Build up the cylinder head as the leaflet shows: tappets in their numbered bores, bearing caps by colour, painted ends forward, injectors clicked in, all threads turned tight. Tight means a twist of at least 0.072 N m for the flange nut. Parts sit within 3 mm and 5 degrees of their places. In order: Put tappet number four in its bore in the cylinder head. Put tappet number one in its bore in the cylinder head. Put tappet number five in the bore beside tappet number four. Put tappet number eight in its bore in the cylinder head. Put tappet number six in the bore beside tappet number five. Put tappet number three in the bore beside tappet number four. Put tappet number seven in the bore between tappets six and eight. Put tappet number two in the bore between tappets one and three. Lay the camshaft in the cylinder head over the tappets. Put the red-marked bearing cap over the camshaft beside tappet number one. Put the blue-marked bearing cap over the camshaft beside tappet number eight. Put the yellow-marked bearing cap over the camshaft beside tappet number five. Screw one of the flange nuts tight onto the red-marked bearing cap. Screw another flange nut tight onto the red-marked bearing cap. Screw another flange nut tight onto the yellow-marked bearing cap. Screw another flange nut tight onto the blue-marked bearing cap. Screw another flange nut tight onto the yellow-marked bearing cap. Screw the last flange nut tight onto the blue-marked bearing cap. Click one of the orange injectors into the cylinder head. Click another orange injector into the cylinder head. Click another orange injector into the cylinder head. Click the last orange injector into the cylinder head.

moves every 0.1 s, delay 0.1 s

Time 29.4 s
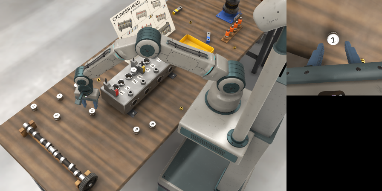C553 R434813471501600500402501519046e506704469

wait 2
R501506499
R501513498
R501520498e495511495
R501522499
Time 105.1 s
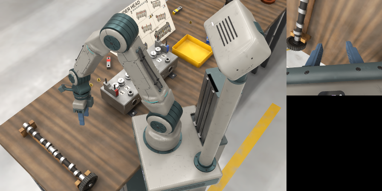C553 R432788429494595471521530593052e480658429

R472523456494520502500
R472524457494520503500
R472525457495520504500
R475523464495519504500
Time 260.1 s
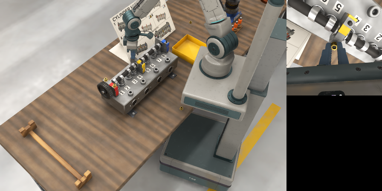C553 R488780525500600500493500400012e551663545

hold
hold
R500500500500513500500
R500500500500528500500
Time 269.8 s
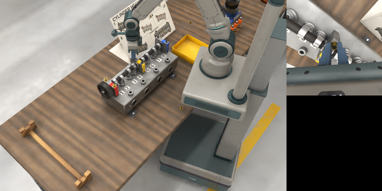C553 R488780525500600500518500598012e548658519

R499501500501557500500
R500501500501557500500
R500501500501557500500
R500501500501558500500
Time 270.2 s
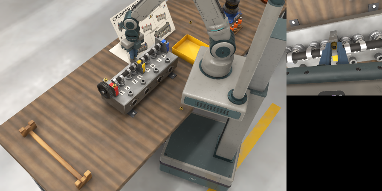C553 R488780525500600500585500553012e547658513

R500501500500558500500
R500501500501557500500
R500501500501557500500
R501501500501557500500
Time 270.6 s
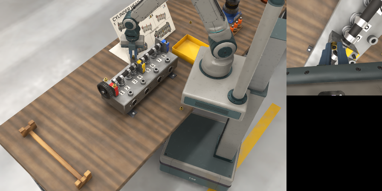C553 R488780525500600500596500472012e546658508

R501501500500557500500
R501501500500557500500
R501501500501557499500
R501501500501555499500
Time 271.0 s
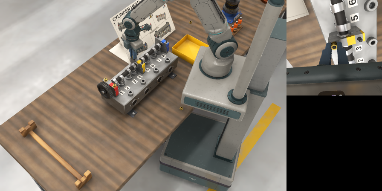C553 R488780525500600500553500415012e546659503

R501501500500547500500
R501501499500535500510
R501501499500520500500
hold
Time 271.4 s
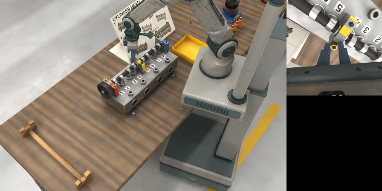C553 R488780525500600500493500400022e544660497

hold
R500500501500497500500
R500499501500487500500
R500499500500474500500
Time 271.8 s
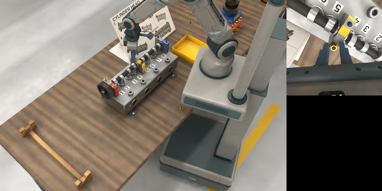C553 R488780525500600500500500400022e545660498

R500500500500459500500
R500500500500449500500
R500500501499444500500
R500500501499443500500
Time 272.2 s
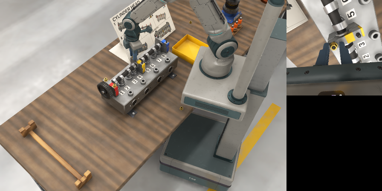C553 R488780525500600500554500416022e545659501

R500500500499443500500
R500499500500443500500
R500499500500443500500
R500500500499443500500
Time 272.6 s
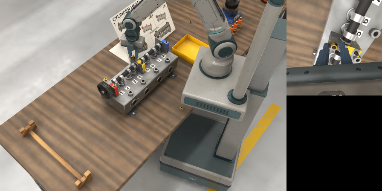C553 R488780525500600500600500494022e547658509

R500500500499443500500
R500500500499443500500
R500500500499443500500
R500500500499443500500
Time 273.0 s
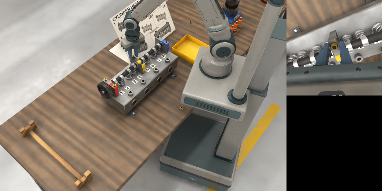C553 R488780525500600500571500570022e548658515

R500500500500443500500
R500500500500443500500
R500500500500443500500
R500500500499443500500
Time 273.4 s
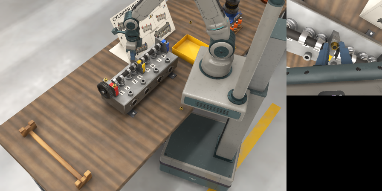C553 R488780525500600500507500600022e548658519

R500500500499443500500
R500500500500443500500
R500500500500443500500
R500500500500443500500
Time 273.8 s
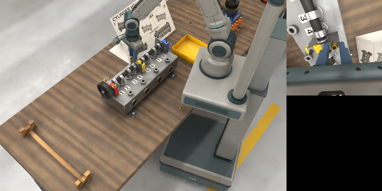C553 R488780525500600500424500565022e549658526

R500500500499443500500
R500500500499443500500
R500500500500443500500
R500500501500443500500
